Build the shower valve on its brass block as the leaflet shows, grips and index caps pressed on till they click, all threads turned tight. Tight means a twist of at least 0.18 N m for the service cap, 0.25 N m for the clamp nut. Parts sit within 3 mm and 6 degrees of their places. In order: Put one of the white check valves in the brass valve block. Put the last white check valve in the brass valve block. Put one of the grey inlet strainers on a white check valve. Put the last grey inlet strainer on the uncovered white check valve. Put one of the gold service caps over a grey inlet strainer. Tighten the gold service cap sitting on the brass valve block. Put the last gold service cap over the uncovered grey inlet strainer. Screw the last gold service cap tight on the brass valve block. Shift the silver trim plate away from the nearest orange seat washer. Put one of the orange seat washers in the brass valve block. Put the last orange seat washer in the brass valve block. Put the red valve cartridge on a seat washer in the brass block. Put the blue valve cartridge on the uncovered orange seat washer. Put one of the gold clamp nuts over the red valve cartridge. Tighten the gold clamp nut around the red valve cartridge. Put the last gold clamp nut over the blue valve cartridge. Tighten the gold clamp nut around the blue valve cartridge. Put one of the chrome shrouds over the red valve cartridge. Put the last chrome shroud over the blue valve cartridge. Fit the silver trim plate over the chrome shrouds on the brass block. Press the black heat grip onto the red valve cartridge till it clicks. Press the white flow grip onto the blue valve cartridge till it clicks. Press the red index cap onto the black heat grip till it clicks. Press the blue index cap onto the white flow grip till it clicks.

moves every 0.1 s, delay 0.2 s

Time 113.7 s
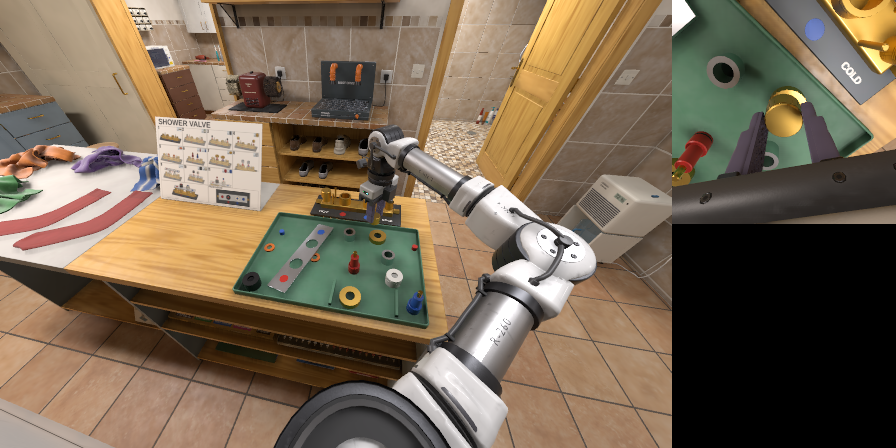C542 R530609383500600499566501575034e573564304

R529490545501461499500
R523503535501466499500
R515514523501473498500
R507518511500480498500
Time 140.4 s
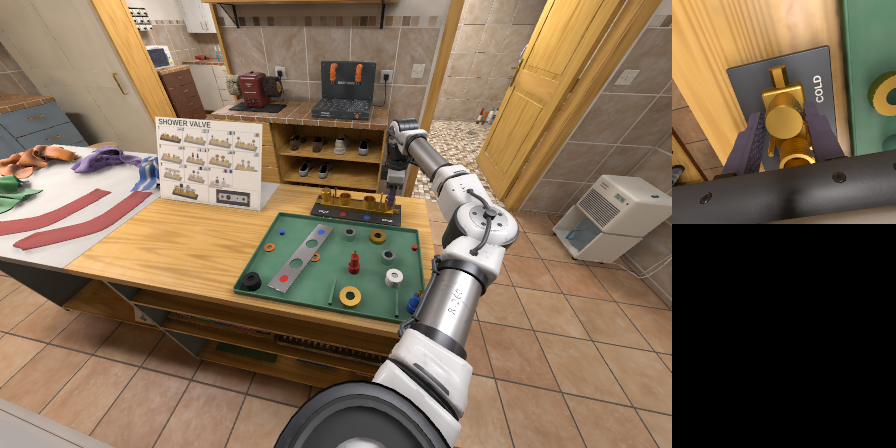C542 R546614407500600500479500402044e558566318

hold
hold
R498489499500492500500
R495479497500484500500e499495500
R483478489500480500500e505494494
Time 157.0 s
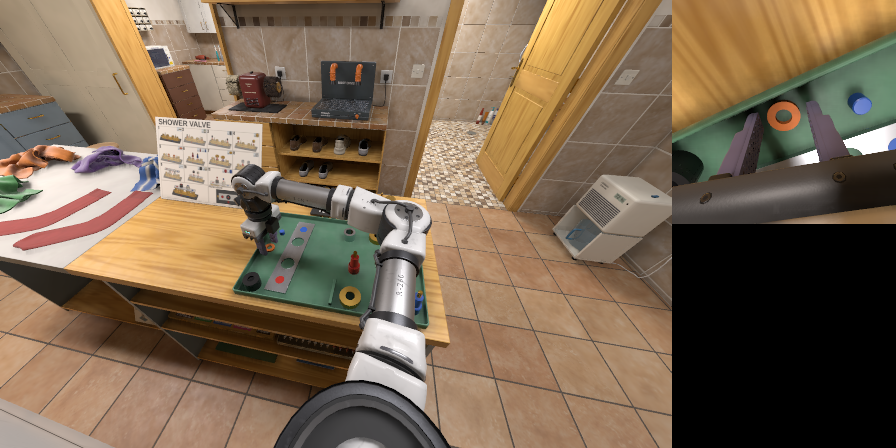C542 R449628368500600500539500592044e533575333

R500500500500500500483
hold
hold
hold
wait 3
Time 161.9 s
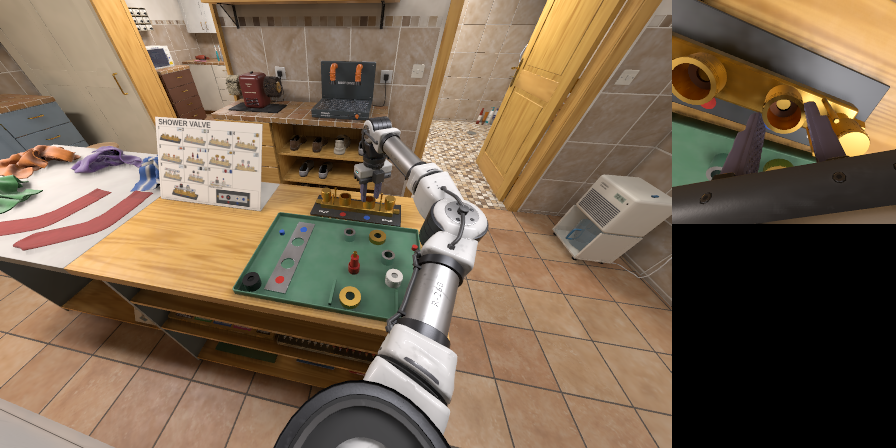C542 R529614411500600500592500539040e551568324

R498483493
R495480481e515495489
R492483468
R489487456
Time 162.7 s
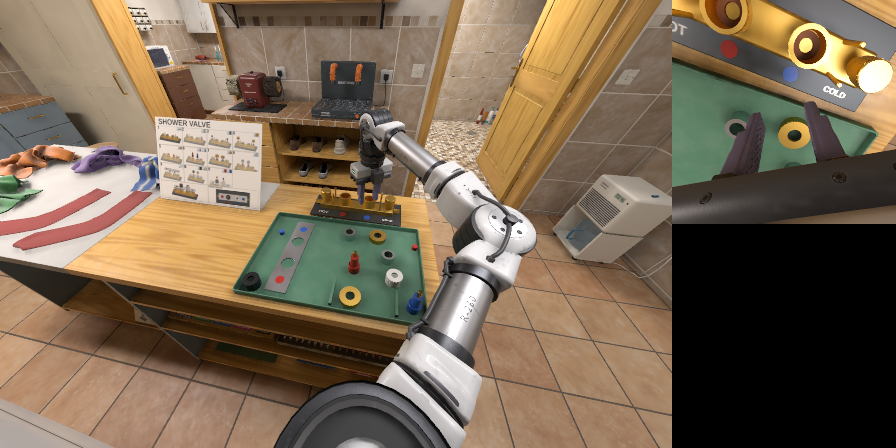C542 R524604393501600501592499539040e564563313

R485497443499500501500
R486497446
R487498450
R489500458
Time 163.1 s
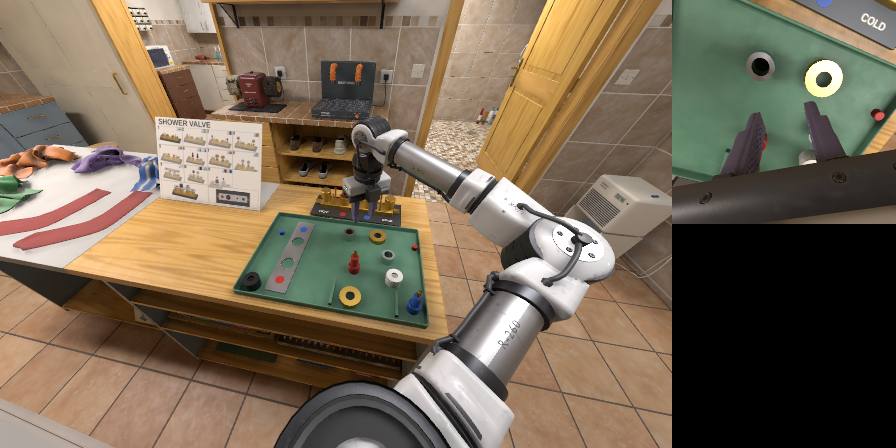C542 R518602369501600501592499539040e575560300

R491502466
R494504476
R496505485499500501500
R498504493
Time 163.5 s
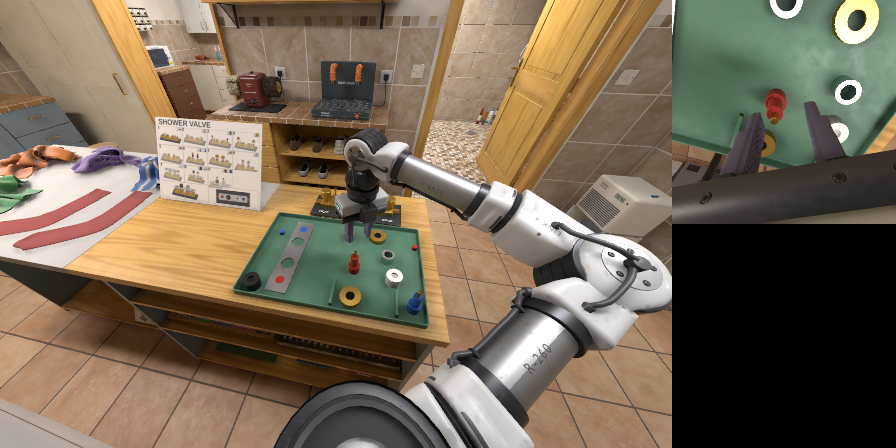C542 R514602351501600501592499539040e580559292

hold
hold
hold
R499510499
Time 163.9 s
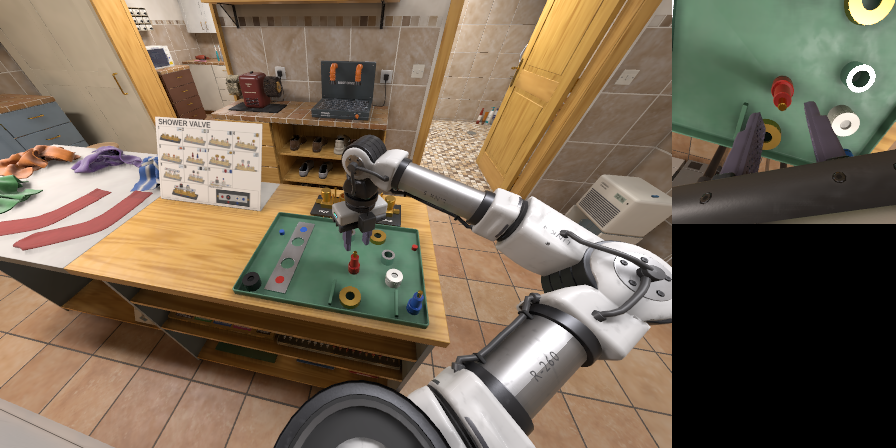C542 R512603347500600500592500538040e581559290

R499521498
R499527498
R500526499
R500521500
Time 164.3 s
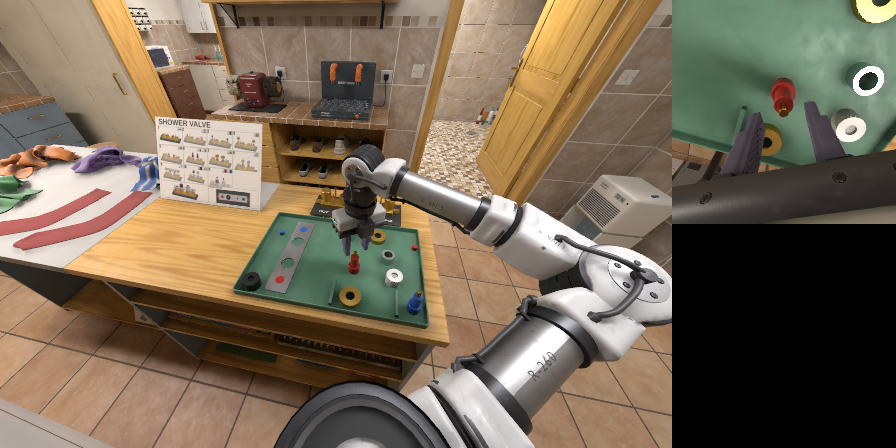C542 R512609346500600500592500539040e581561290

R500515500
R500508500
hold
hold
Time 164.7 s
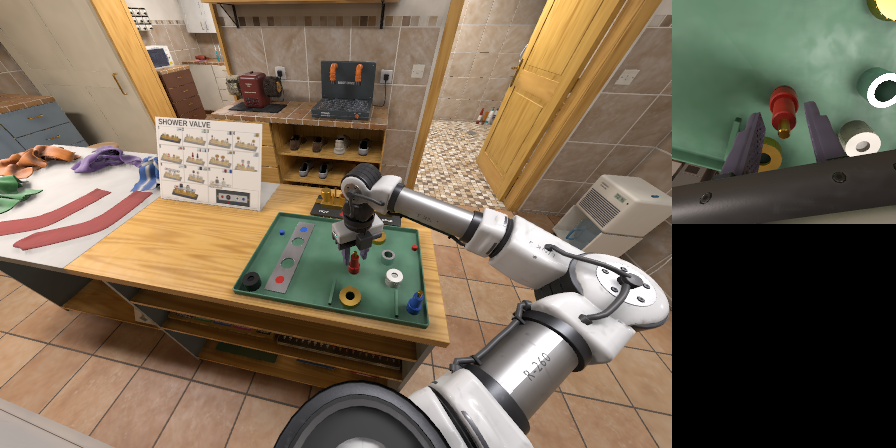C542 R512617346500600500592500538040e582565290

hold
R500500500500500500460
hold
hold
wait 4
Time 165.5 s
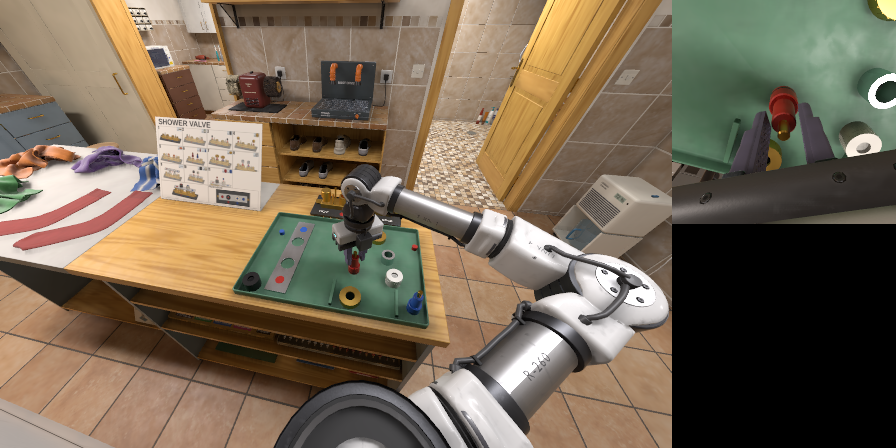C542 R512617346500600500592500538022e582566290

hold
R500496503
R499489508e496497506
R499483519e491494513
R498482532e486494521
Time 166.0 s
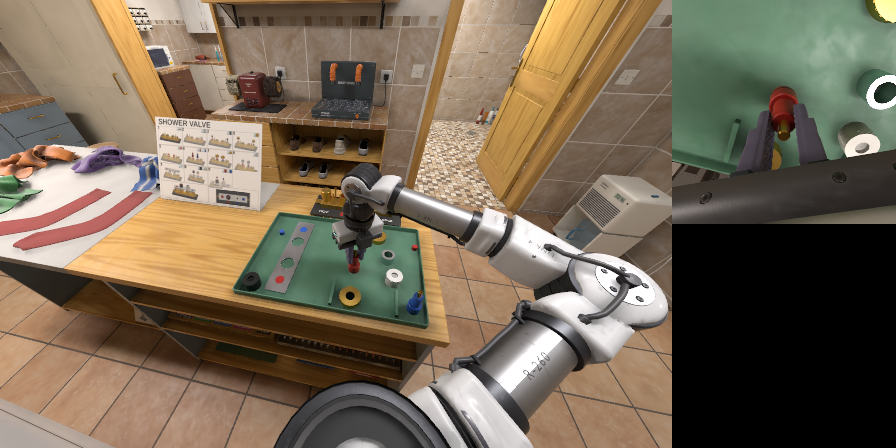C542 R512616347500600500592500538021e582566290

R497483544
R497483554
R496483559
R496483561
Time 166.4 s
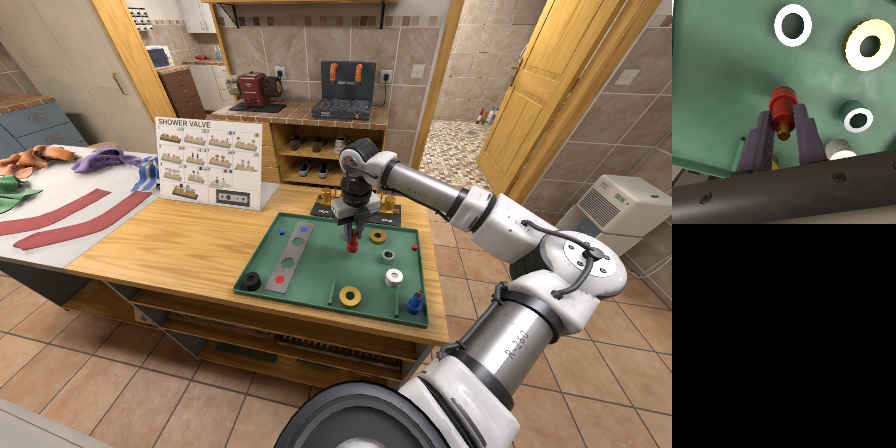C542 R511609362500600500592501539021e577563298

R496484562
R497485562
R497488559
R497490556502500499500
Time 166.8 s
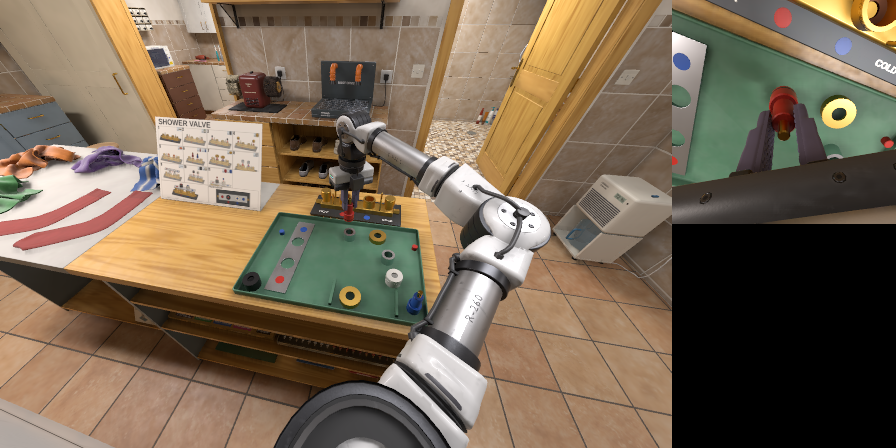C542 R509602388499600499592501539021e563560313

R497494549
R498499539
R499504527
R500507516
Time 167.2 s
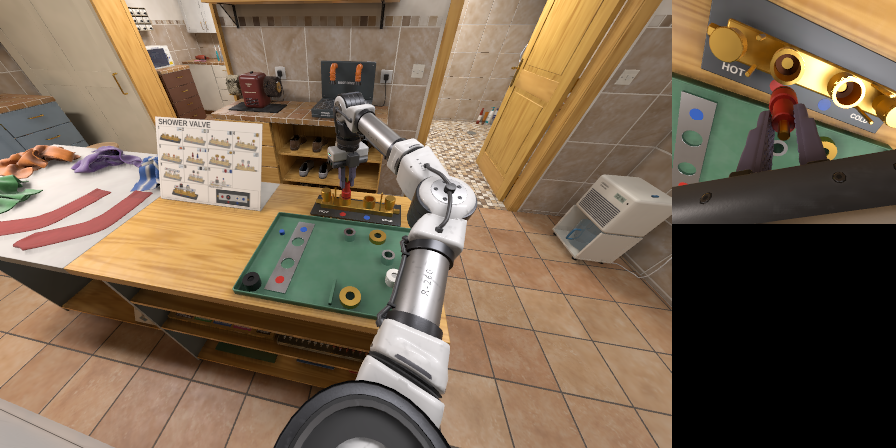C542 R508599410499600499592501539021e543558326

R500507507
hold
hold
hold
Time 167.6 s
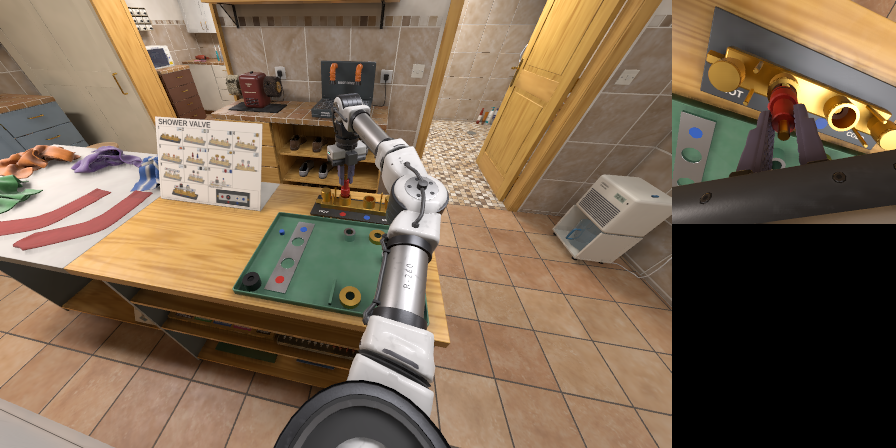C542 R508601416500600500592500539021e534559331

R500501500
R501503500
R501505500
R500507500
R500512500
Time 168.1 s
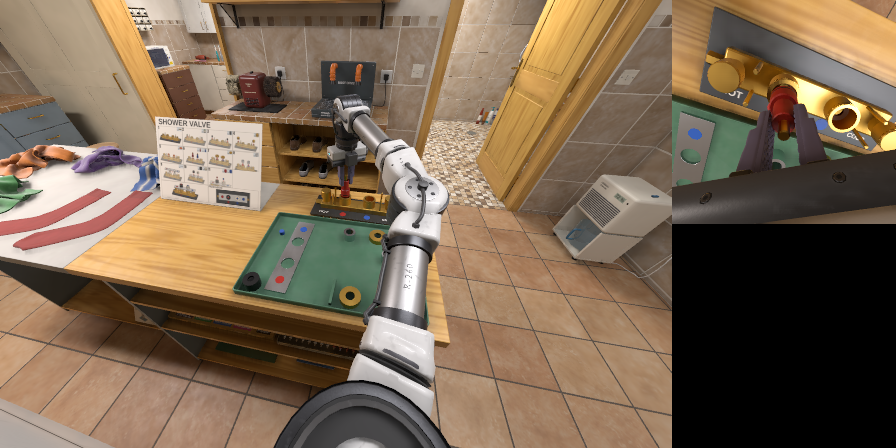C542 R508602416500600500592500539021e535560331

R500517500
R500514500
R500508500
hold
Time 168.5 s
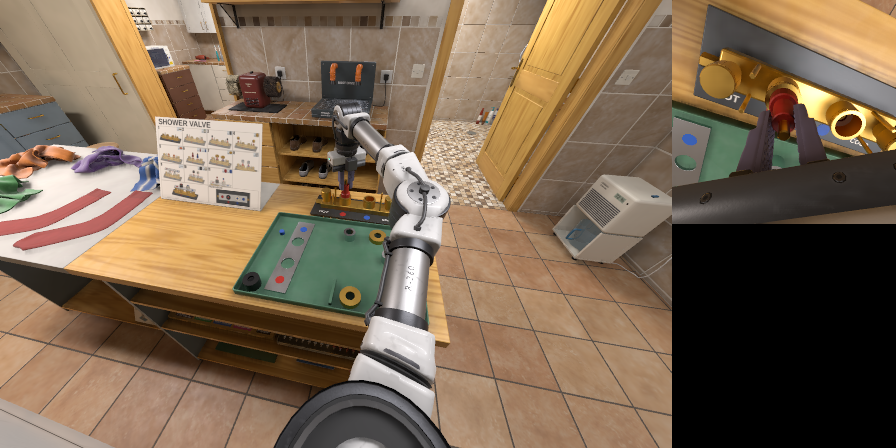C542 R508607416500600500592500539021e536562331

hold
hold
R499500500500500500515
hold
hold
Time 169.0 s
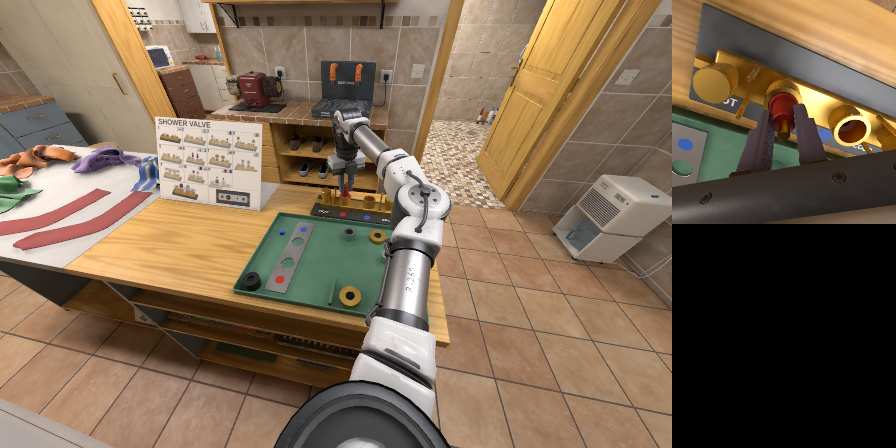C542 R508609416500600500592500538021e537563331

hold
hold
hold
hold
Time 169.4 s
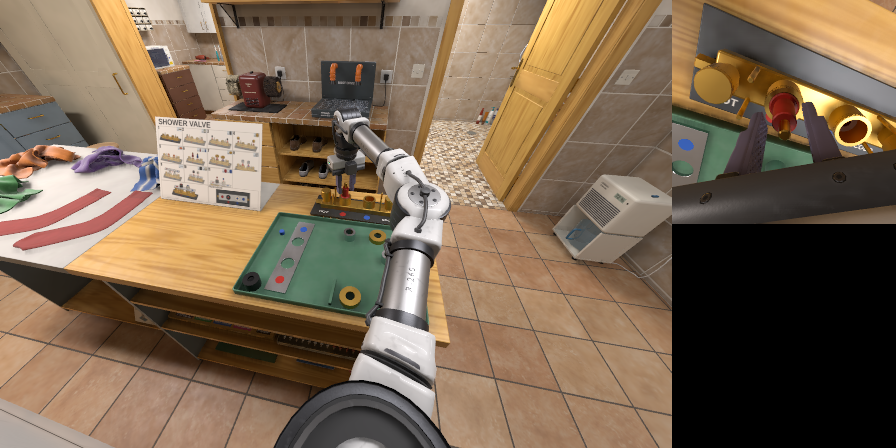C542 R508609416500600500592500538036e536563331

hold
R501489499
R502478495
R507474481
R514479465
R521486450
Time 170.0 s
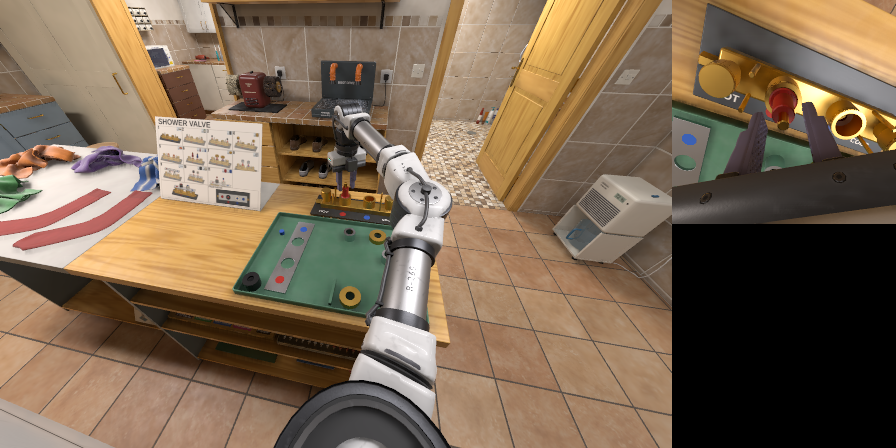C542 R508605415500600500592500538036e537561330

R524493441
R525499436e556502457
R526502435
R526503435498500501500
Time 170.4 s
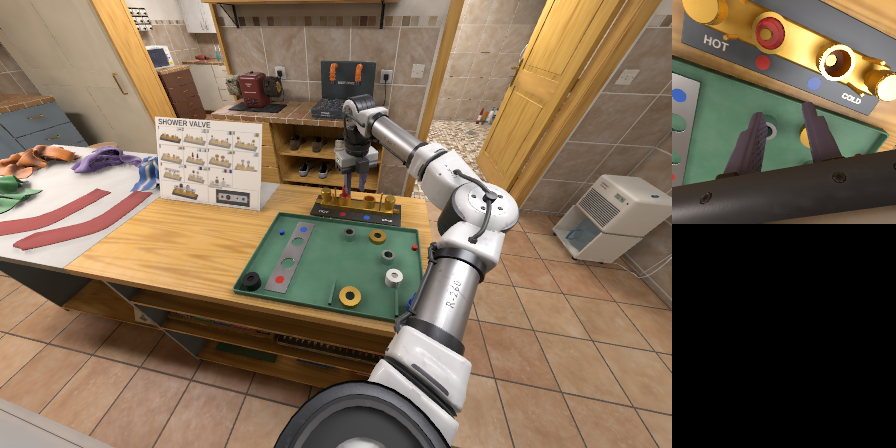C542 R516598396500600501592499539036e557557317

R526503435
R525503435e534489441
R525504435e530487436
R526504435e526497436
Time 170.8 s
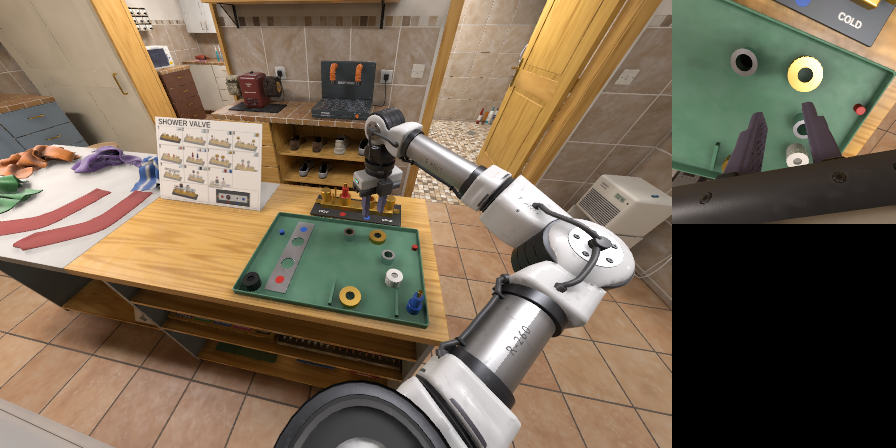C542 R526599369500600501592500539036e577558296

R525504436
R524505439
R522505444
R519506452e506506447
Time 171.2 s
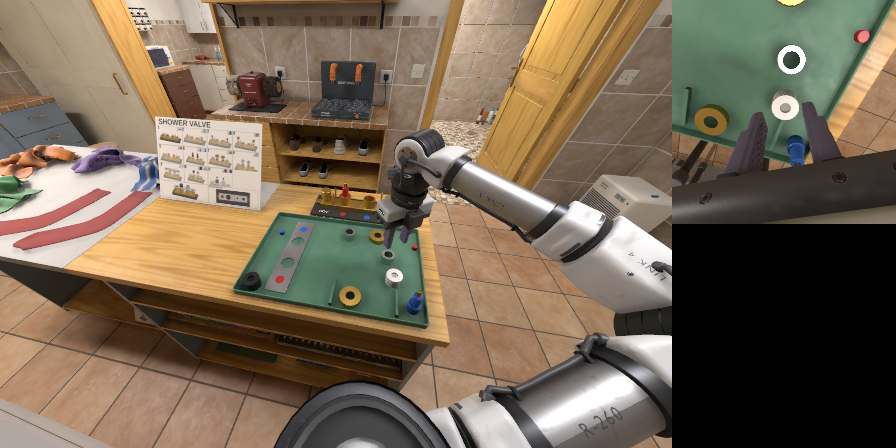C542 R537600342500600501592500538036e588556269

R515506462e500494452
R510507474e498494465
R506507484e498499480
R503505493
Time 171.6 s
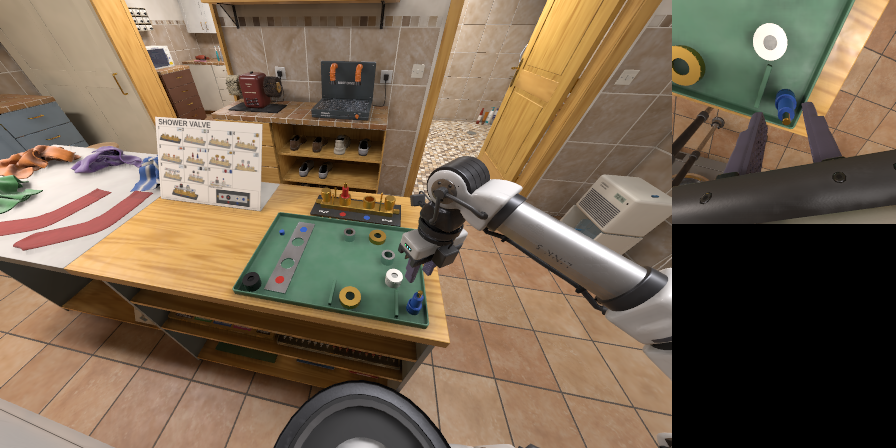C542 R545602322500600501592500538036e591558245

hold
R500500499
hold
R500502500
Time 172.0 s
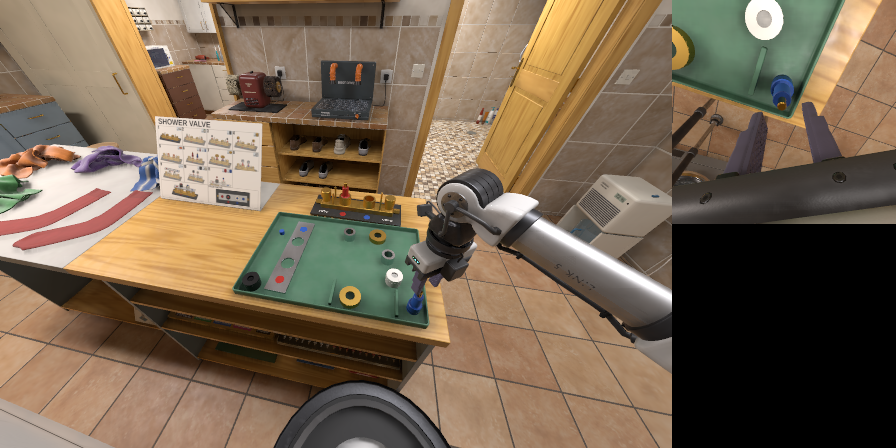C542 R546604317500600500592500539036e591558240

R499510500
R498518500
R499523500
R500524500
R500520500
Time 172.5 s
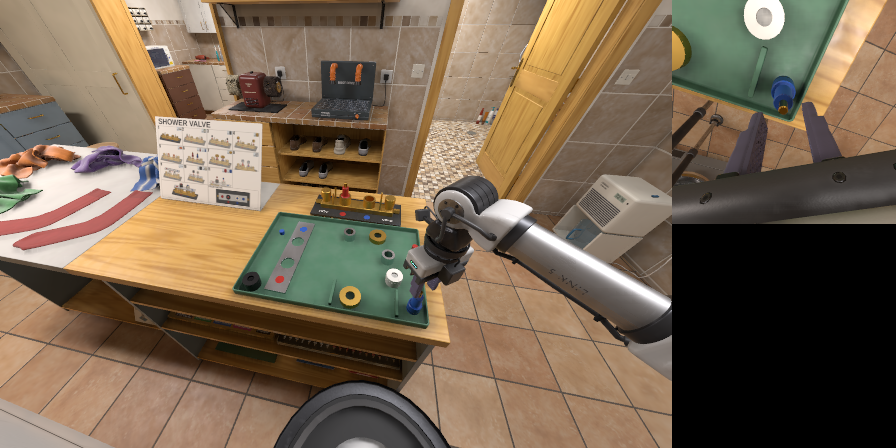C542 R546608317500600500592500538036e591559240

R500515500
hold
R500502500
R500500500
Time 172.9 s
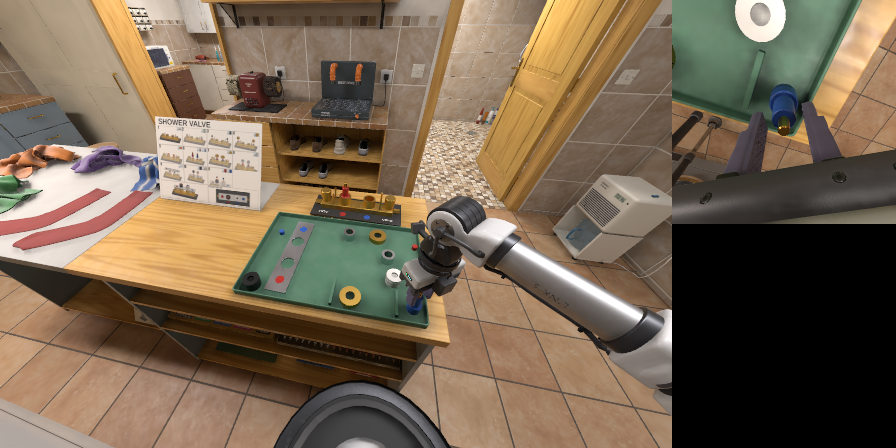C542 R546616317500600500592500538036e592563240

hold
R500500500500500500464
hold
hold
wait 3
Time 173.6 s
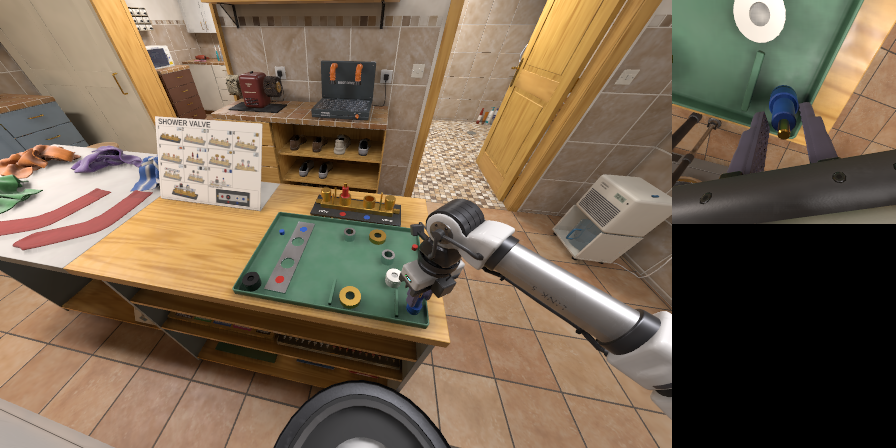C542 R546617317500600500592500538025e592563240

R500499500
R499491503
R498482508
R496479521
R494481535
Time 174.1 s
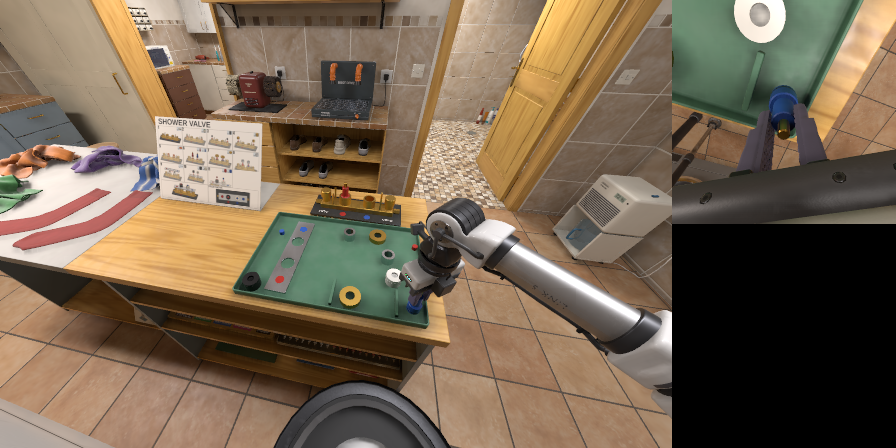C542 R546616318500600500592500538021e592563240

R492485549
R490488556
R489490560
R488491561
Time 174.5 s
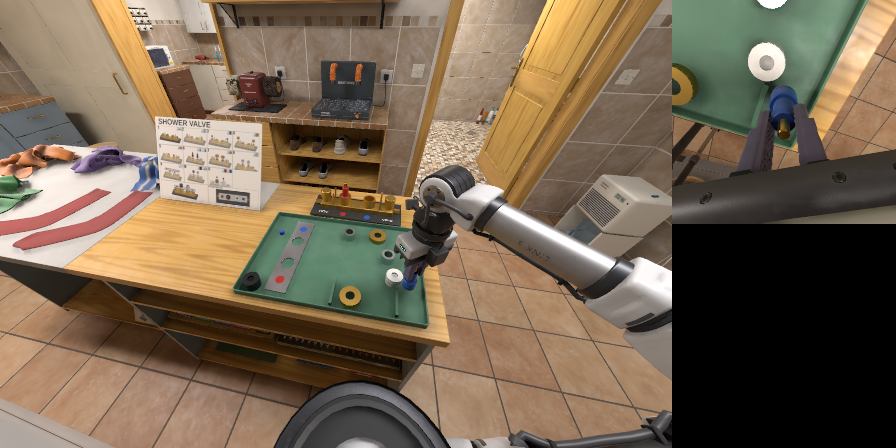C542 R543608331500600500592500538021e591557255

R488492561
R489493561
R490493561
R489493561
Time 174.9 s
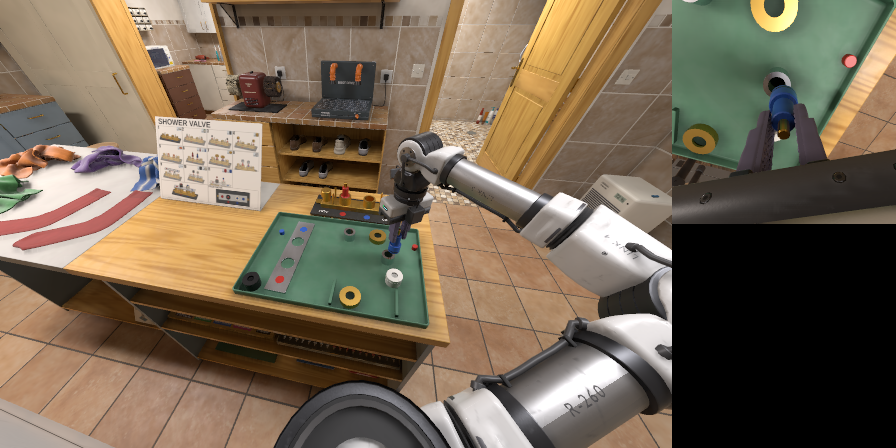C542 R539604357499600499592501538021e584554280

R489494561
R489494560501500499500
R490495557
R491496552
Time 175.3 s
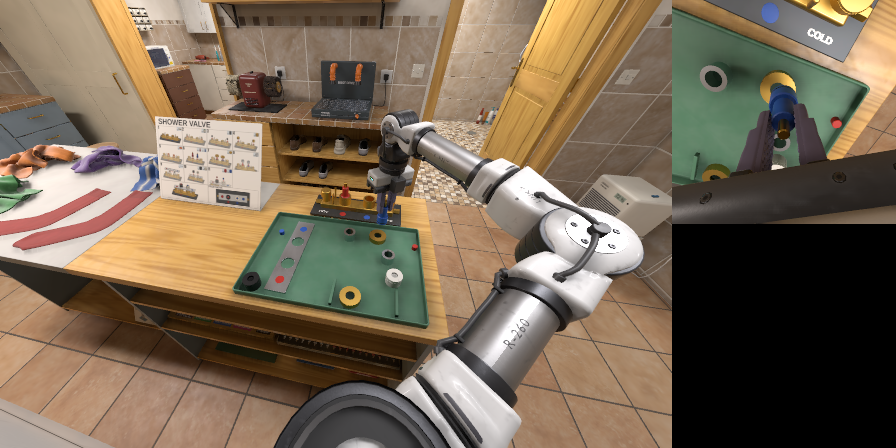C542 R534601382499600499592501538021e572554302

R493499543
R495501534
R498503523
R499504514
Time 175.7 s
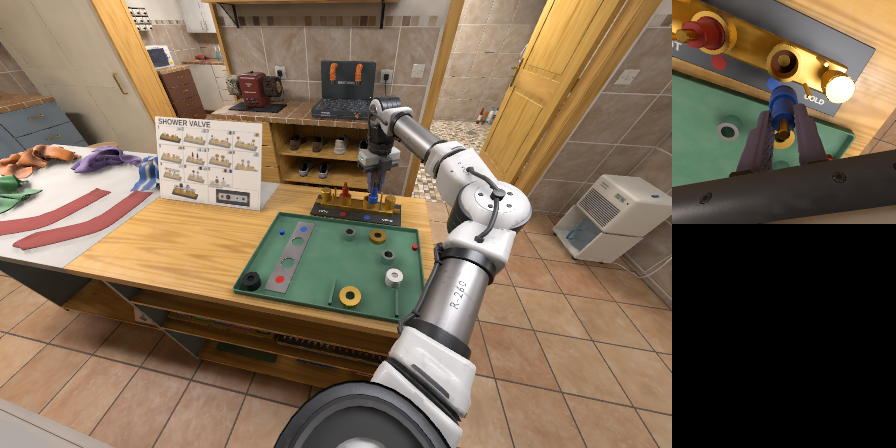C542 R530600404499600499592501538021e554555319

hold
R500502502
hold
hold
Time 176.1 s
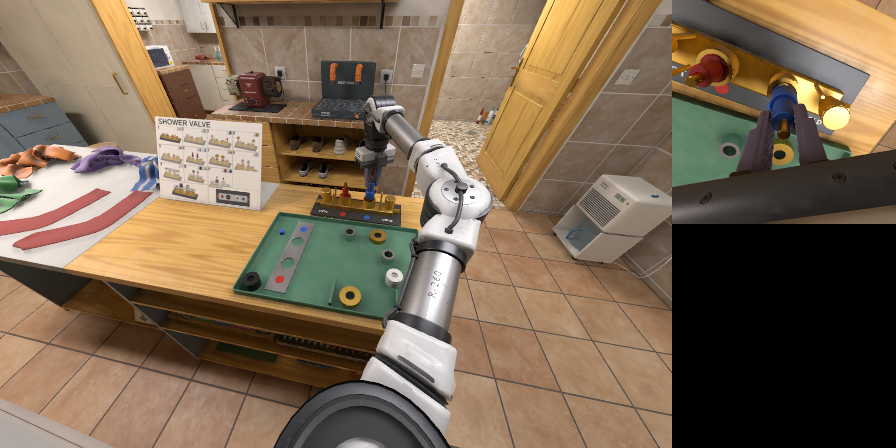C542 R529601411500600499592501538021e547556324

R500502500
R500503500
R500505500
R500507499
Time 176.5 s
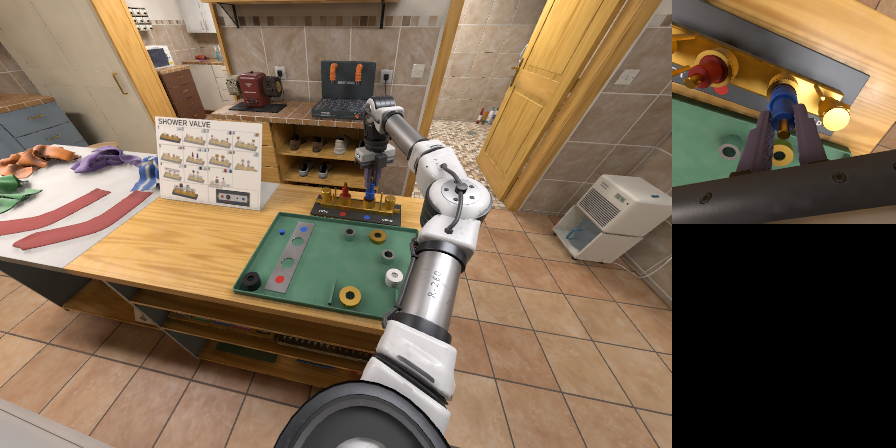C542 R529601411500600500592500538021e547557324

R500513499
R500516500
R500513500
R500508500
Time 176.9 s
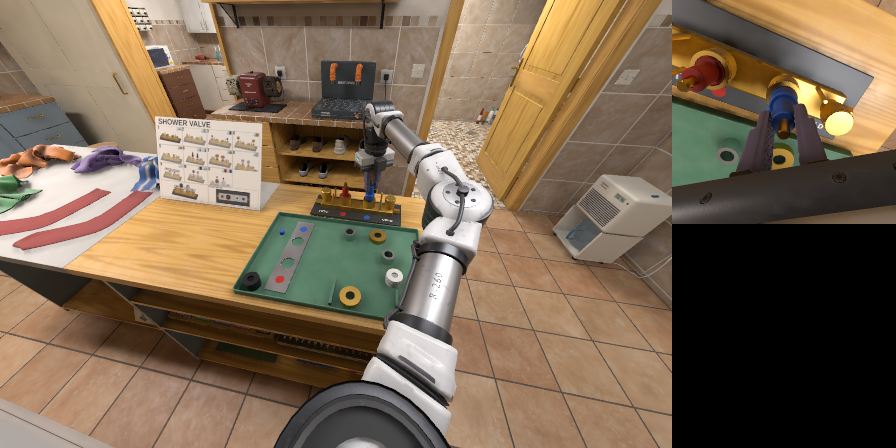C542 R529605411500600500592500538021e548558324

hold
hold
hold
hold
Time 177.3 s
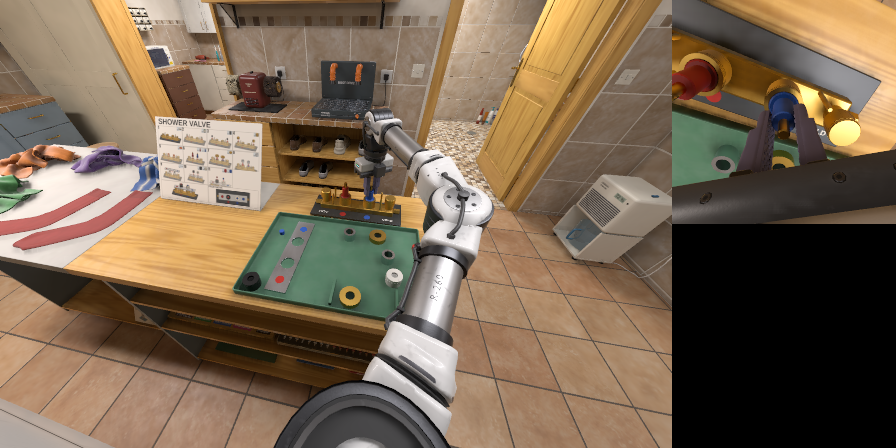C542 R529609411500600500592500538021e549560324

R500500500500500500540
R500500500500500500540
R500500500500500500540
R500500500500500500539
hold
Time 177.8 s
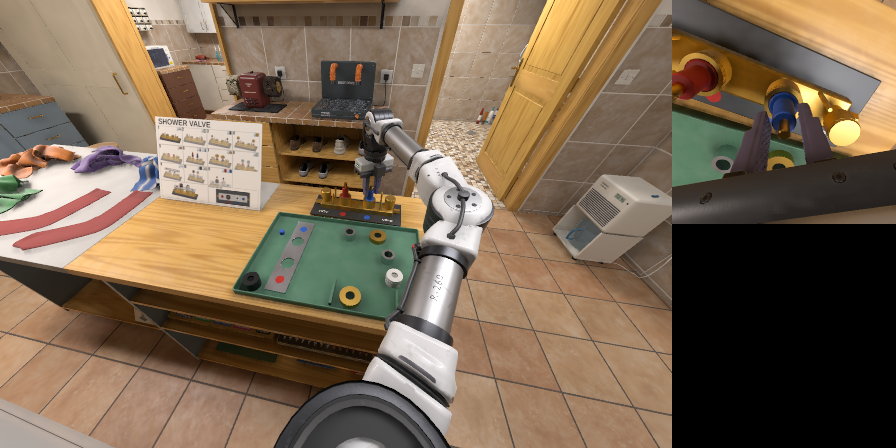C542 R529609411500600500592500538035e549560324

hold
hold
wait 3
R500494499
R500487497500499500500
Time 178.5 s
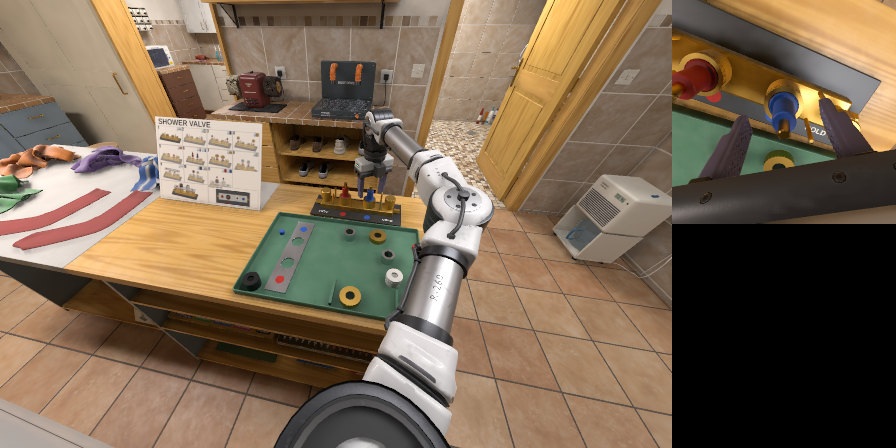C542 R529609411500600500592500538067e549560324

R501486489500492500500
R502490481500484500500
R504497473500475500500
R504504469500468499500
